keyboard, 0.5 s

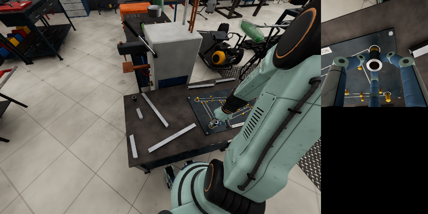R 357 634 307, 0 100 -2, -86 1 51, 26, tips 0 -21 146, 18 10 146, -19 11 146. Base. Camera 1510, 0 83 56, 100 0 0

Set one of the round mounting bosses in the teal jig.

> f13 x14
